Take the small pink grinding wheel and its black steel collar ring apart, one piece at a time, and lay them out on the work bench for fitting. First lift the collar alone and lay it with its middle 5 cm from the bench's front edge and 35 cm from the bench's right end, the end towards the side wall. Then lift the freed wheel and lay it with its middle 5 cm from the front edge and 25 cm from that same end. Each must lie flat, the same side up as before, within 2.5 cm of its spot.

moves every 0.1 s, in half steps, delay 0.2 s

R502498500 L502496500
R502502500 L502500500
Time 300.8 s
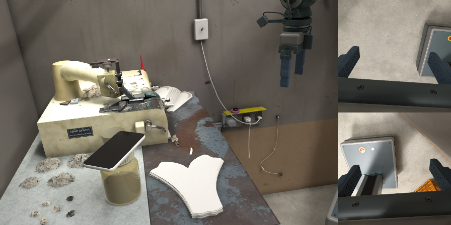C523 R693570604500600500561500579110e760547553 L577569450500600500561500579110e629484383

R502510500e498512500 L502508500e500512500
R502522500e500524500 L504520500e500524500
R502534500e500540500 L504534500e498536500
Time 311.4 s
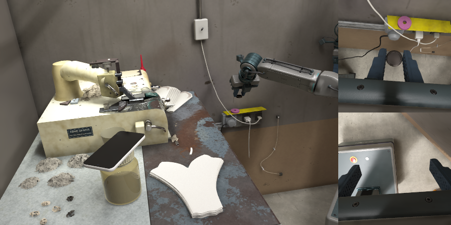C523 R693621604500600500561500579110e760597552 L567622569491579561599501514026e644591482

L464434387500482500500
L460440386500480500500
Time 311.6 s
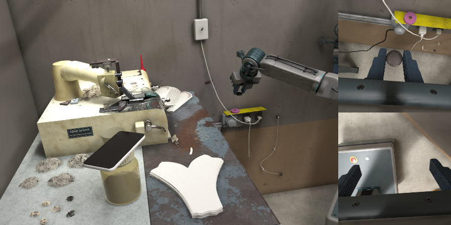C523 R693621604500600500561500579110e760597552 L565616560488579560598500519026e642591473

L454446385500480500500
L448450385500480500500
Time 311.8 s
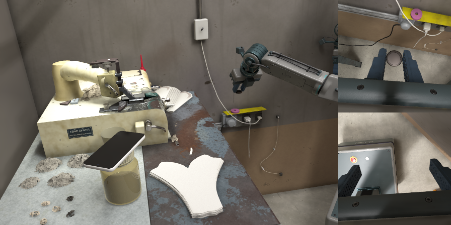C523 R693621604500600500561500579110e760597552 L562610550485579560597500525026e639590463

L444456384500480500500
L440462386500480500500
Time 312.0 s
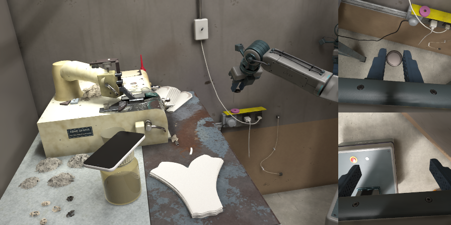C523 R693621604500600500561500579110e760597552 L558605540481579559595500531026e635588453

L436468385502480500500
L431474387502480500500
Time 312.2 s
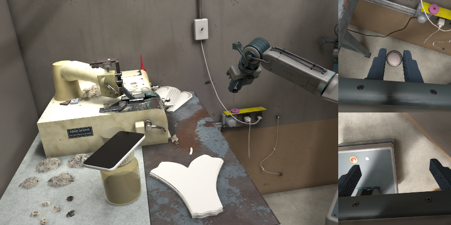C523 R693621604500600500561500579110e760597552 L553601530478579557593500536026e631584442

L429480386500480502500
L425484388500482502500
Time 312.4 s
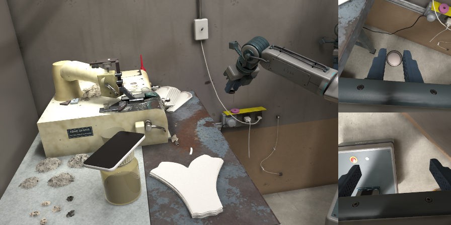C523 R693621604500600500561500579110e760597552 L548599520475579556591500542026e627578432

L423490390500482502500
L421496391500484500500
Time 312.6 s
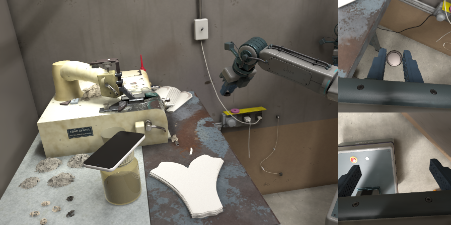C523 R693621604500600500561500579110e760597552 L541597511471578555588499547026e624572422

L420506393500484500500
L422516398498486500500
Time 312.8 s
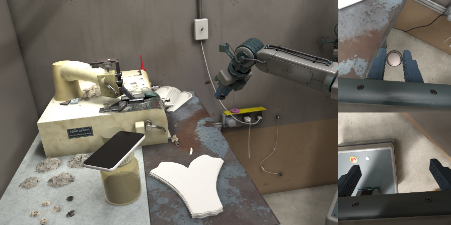C523 R693621604500600500561500579110e760597552 L535597501468578553586500551026e622565415

L429534407498488502500
L441550422500492502500
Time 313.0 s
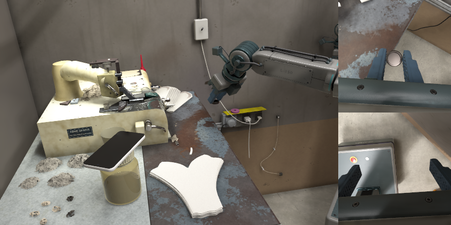C523 R693621604500600500561500579110e760597552 L528597492466578552583499555026e619560410

L462556449500494502500
L481552473
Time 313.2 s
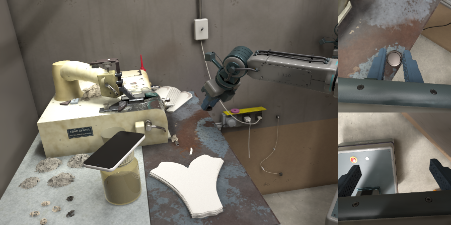C523 R693620604500600500561500579110e760597552 L521599483464579550581500558026e618557409

L495538491
L500526498500500500534
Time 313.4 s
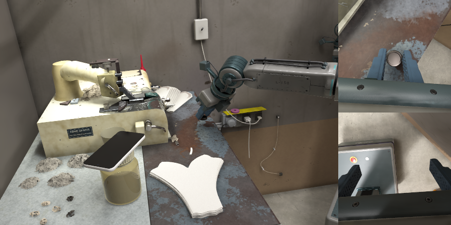C523 R693621604500600500561500579110e760597552 L517605478463578550580500560026e618558409

hold
hold
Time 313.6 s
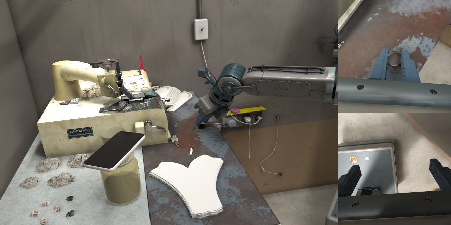C523 R693621604500600500561500579110e760597552 L516609476463578549580500560020e618560411

L502508500
hold
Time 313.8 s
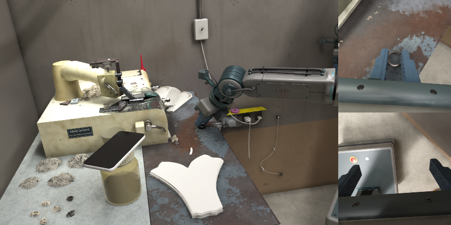C523 R693620604500600500561500579110e760597552 L516609476462578550580500560020e618560412

hold
hold
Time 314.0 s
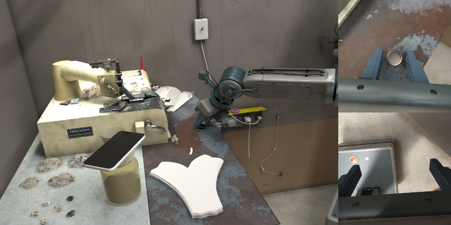C523 R693621604500600500561500579110e760597552 L516611476463578550580500560047e618561412

hold
L504496500
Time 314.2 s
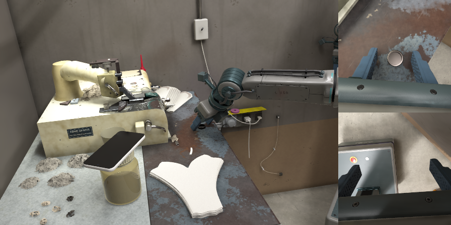C523 R693621604500600500561500579110e760597552 L515611476463578550580500560054e618561412

L502494500
L504480500
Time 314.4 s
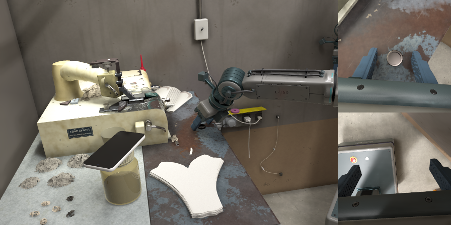C523 R693621604500600500561500579110e760597552 L516611477463578550580500560054e618561412

L507460505
L523440525500502500500
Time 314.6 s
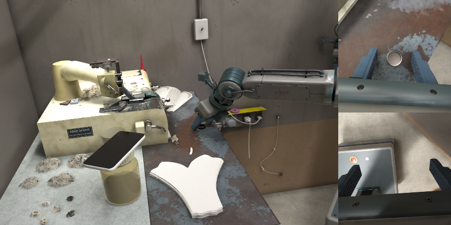C523 R693621604500600500561500579110e760597552 L516611477463578550580500560054e618561412

L542432552500504500500
L563442578500506500500
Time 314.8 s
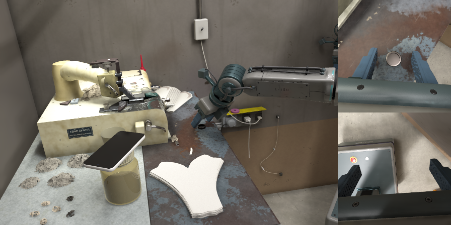C523 R693621604500600500561500579110e760597552 L516608477463578550580500560054e618560411

L575458594500510500500
L582478603500512500500
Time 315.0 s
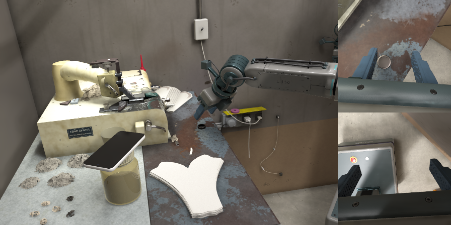C523 R693620604500600500561500579110e760597552 L520602482463578550581500559054e618558409

R502498500 L584488605500514500500
L584496607500516500500
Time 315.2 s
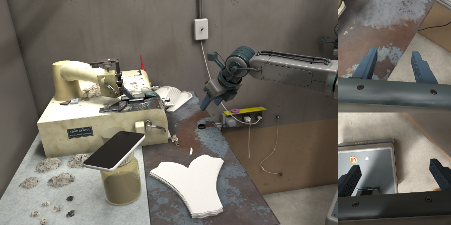C523 R693621604500600500561500579110e760597552 L526599490465579551582500557054e619560410

L583502609500518500500
L579508612500518500500
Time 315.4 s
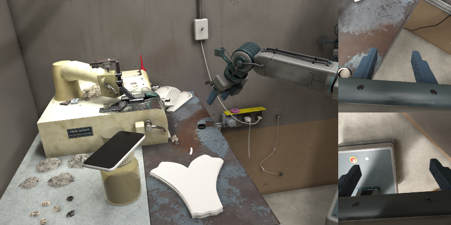C523 R693621604500600500561500579110e760597552 L533598499467579552584500554054e621564413

L575514614500518500500
L570520615500518500500
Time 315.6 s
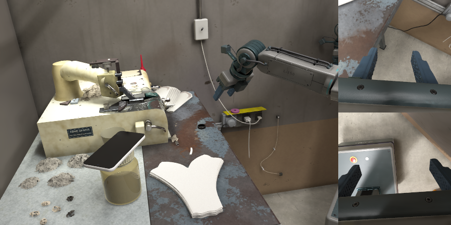C523 R693620604500600500561500579110e760597552 L540599508470579554587500549054e624570419

L568526615500520500500
L564532615500520500500
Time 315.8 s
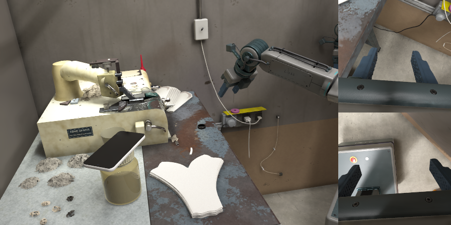C523 R693620604500600500561500579110e760597552 L546601518473579555590500544054e627576427

L560540614500520500500
L554546616500520500500
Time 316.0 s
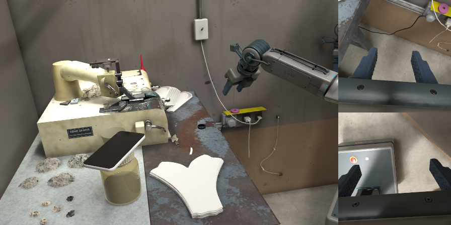C523 R693620604500600500561500579110e760597552 L552603528476579557592500539054e630582438

L548550615500520500500
L544556614500520500500
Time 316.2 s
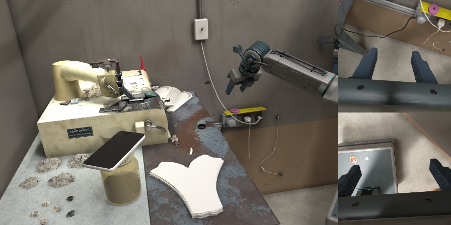C523 R693620604500600500561500579110e760597552 L557607538479579558594500534054e634587448

L539560612500518500500
L535566609500518500500
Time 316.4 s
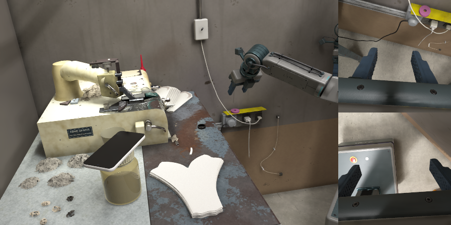C523 R693620604500600500561500579110e760597552 L561612548483579559596500528054e638590459

L531568607500516500500
L527574606500516500500
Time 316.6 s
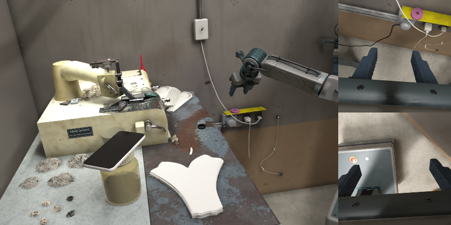C523 R693621604500600500561500579110e760597552 L564617558486579560597500523054e641591469

L523576604500514500500
L520578603500512502500
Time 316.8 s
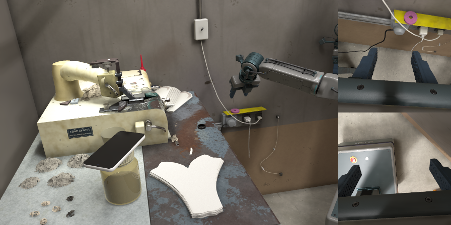C523 R693621604500600500561500579110e760597552 L566623567489579561598500518054e643591478

L518578601500510502500
L516576599
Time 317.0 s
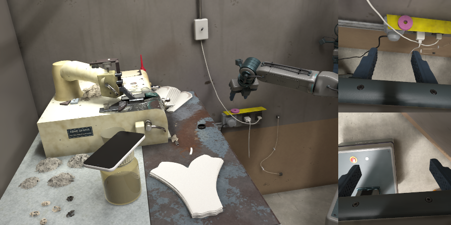C523 R693621604500600500561500579110e760597552 L568631576492579561599500513054e644590486

L515570591500504500500
L513554572
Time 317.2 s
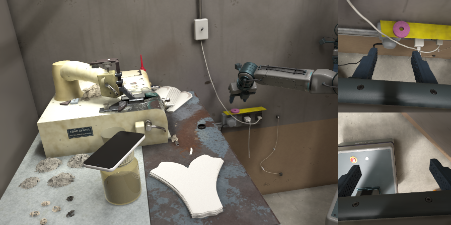C523 R693621604500600500561500579110e760597552 L569638585494579561599500510054e644588493

L510538552
L505520527
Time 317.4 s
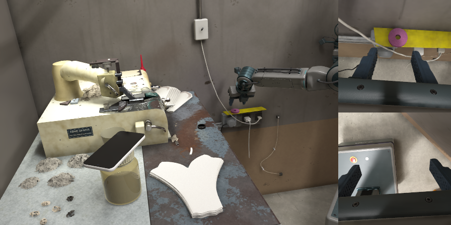C523 R693621604500600500561500579110e760597552 L570644593494579561600500509054e642585500

hold
hold
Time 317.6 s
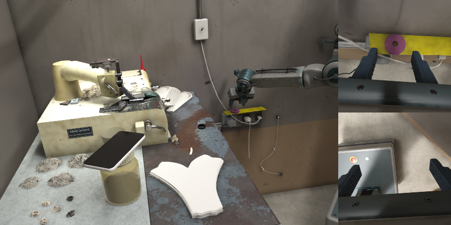C523 R693621604500600500561500579110e760597552 L571647598495579561600500509054e640582505

hold
L501510508
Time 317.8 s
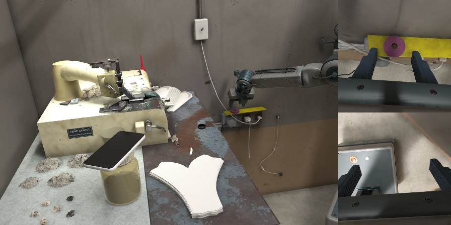C523 R693621604500600500561500579110e760597552 L571648598495579561600500509054e640582506

L500524520
L498536530
L496538534
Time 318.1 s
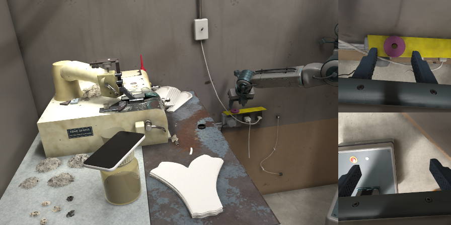C523 R693621604500600500561500579110e760597552 L571648599494579561600500509054e640581507

L499532526
L500522518
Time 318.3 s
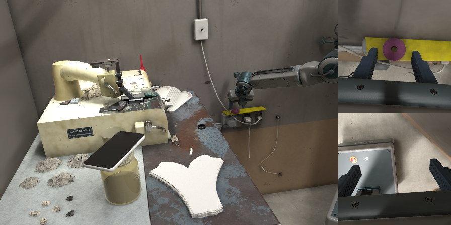C523 R693621604500600500561500579110e760597552 L571652601495579561600500509054e637579509

L501510508
hold
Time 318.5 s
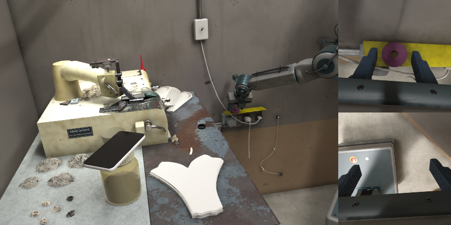C523 R693621604500600500561500579110e760597552 L571655604495579561600500509054e634575513

hold
L500496498500500500484
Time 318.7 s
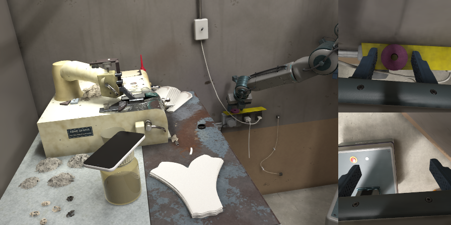C523 R693621604500600500561500579110e760597552 L571657605494579561600500509054e632573515

hold
hold
hold
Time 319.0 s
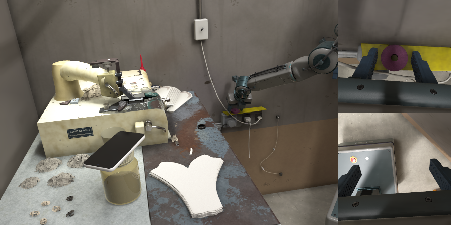C523 R693621604500600500561500579110e760597552 L571657605494579561600500509054e632573515

hold
L502498498
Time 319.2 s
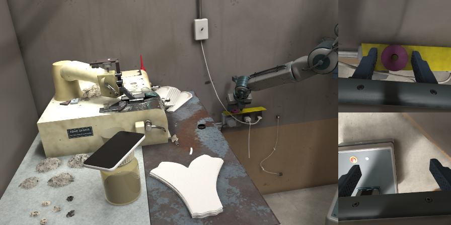C523 R693621604500600500561500579110e760597552 L571657605494579561600500509046e632573515

L502496498
L503490492
L502480486
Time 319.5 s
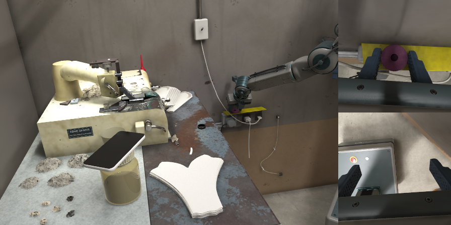C523 R693621604500600500561500579110e760597552 L571657605494579561600500509043e632573515

L503464474
L504456466
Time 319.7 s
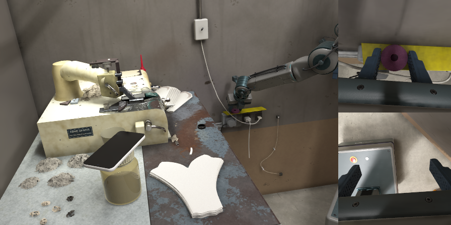C523 R693621604500600500561500579110e760597552 L571657605495579561600500509043e632573515

L504456466
L503464472
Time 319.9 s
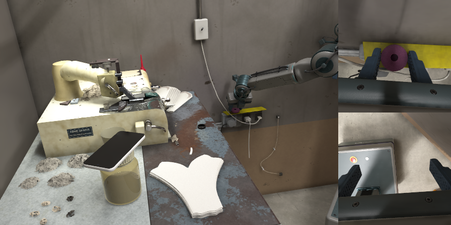C523 R693621604500600500561500579110e760597552 L571654604495579561600500509043e635576512

L502476484
hold
